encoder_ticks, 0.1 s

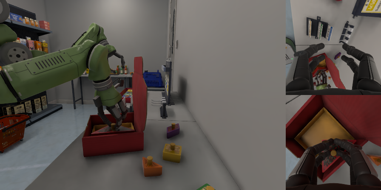R joints -32 -10 69 49 40 -107 108, 507 105 856, 23 27 -94, 76 -65 -1, 0, tips 18 -5 146, 18 8 146, -18 15 147, -18 -14 146. L joints 48 20 47 66 100 -156 -143, 524 505 1028, 50 -19 -85, 87 3 50, 46, tips 18 31 146, 18 -31 146, -18 -31 146, -18 31 146. Torso joints 666. Base. Camera 518 -447 1083, 16 96 -23, 99 -16 1
1681,1933,2839,2601,2506,834,3277,0,18,-5,146,18,8,146,-18,15,147,-18,-14,146,2594,2273,2587,2795,3184,277,420,46,18,31,146,18,-31,146,-18,-31,146,-18,31,146,666,0,0,2048

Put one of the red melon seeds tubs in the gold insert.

1680,1937,2817,2594,2494,858,3268,0,18,-2,145,18,5,145,-18,10,145,-18,-9,144,2594,2272,2588,2795,3184,277,421,46,18,31,146,18,-31,147,-18,-31,147,-18,31,147,667,0,0,2048
